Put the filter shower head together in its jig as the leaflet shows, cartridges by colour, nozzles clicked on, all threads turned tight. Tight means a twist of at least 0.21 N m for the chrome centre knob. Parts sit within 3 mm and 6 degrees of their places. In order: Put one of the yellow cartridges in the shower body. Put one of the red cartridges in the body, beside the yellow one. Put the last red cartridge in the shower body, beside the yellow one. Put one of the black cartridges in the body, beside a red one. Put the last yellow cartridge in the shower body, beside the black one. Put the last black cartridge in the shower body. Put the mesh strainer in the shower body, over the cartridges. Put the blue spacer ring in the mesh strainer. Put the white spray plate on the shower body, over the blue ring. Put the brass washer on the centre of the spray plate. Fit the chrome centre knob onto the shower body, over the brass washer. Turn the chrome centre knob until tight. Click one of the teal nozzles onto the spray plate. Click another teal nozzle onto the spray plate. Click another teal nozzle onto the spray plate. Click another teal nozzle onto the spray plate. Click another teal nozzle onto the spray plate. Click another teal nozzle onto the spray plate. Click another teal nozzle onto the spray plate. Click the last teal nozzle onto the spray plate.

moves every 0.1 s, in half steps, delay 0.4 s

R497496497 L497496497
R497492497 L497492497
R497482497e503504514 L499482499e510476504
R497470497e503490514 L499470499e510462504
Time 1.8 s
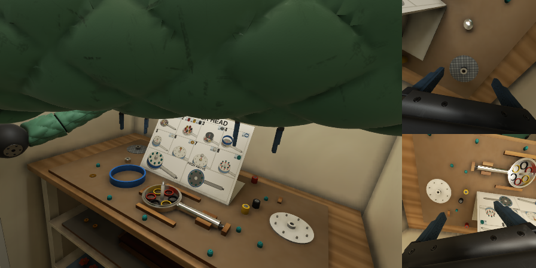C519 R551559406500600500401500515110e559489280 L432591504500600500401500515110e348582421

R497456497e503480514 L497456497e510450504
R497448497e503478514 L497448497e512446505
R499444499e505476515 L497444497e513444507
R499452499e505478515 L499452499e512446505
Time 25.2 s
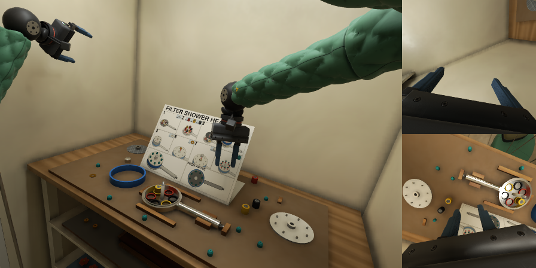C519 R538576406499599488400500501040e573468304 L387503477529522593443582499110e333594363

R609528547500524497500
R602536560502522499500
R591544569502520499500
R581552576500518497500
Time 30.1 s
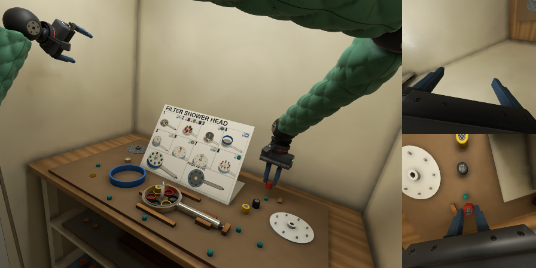C519 R580601428496600494420500560025e575470329 L388503477529522593443582499110e333594364

R392486439e494494462
R378494463e499498496
R372502485e503506523
R371506503500500503500e506510551
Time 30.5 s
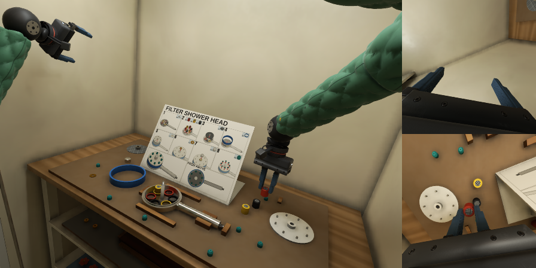C519 R566596407496600494421500562025e574466308 L387503477529522593443582499110e333594364

R371508516e508514572
R373512525498502501500e508516592
R376512532498502501500e505522608
R380514537
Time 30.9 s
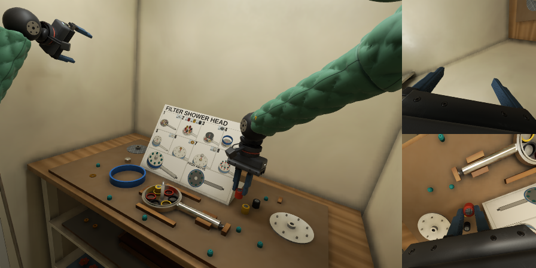C519 R540596403495600494422500562025e574466310 L387503477529522593443582499110e333594363

R378516541
R388518541500500503500 L498496497
R402520537
R424522529e480522601
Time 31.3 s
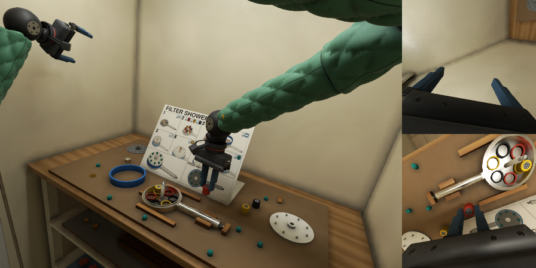C519 R514600409494600493422500563025e575470330 L388503477529522593443582499110e334594363

R440522521500500500500
R464518512
R481516502
R493508498
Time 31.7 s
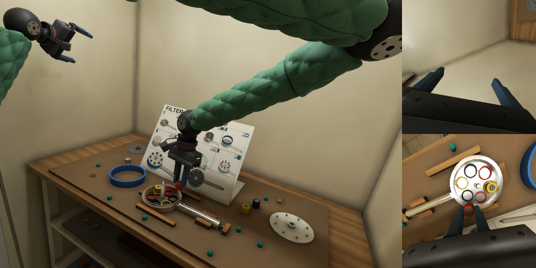C519 R493605418493599492423500563025e572476354 L388503477529522593443582499110e334594363

hold
hold
hold
hold
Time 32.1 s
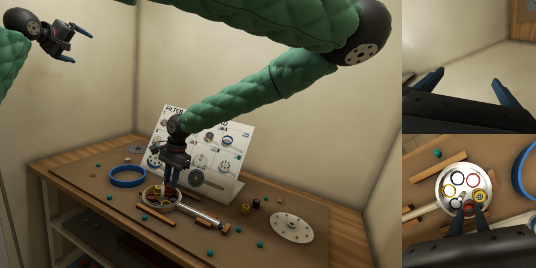C519 R488609420493599492422500563025e570478361 L388503477529522593443582499110e334594363

hold
R498498501
hold
hold
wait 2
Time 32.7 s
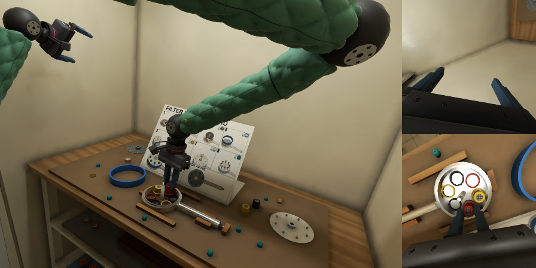C519 R488609420493599492422500563025e570478361 L388503477529522593443582499110e334594363

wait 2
R499504496
R499510496
R499512496498500501500
R498510497
R498506497
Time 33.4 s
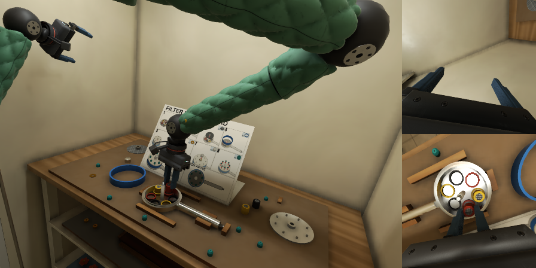C519 R488609420493599492422500563025e570478362 L388503477529522593443582499110e334594363

hold
hold
hold
hold
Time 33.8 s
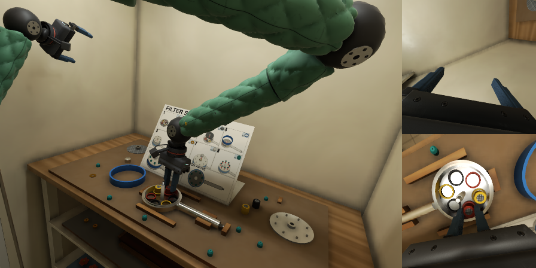C519 R488612420493599491422500563025e569479363 L388503477529522593443582499110e334594363

R498498497500500500510
R498498497500500500505
hold
R499496498
R499488498
R500472497
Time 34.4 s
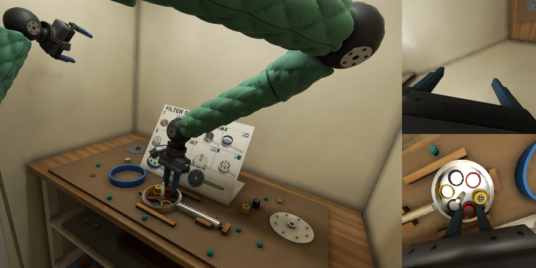C519 R488612420493599491422500563031e569479363 L388503477529522593443582499110e334594363

R517454489502500499510
R543440477
R572442462
R598456450
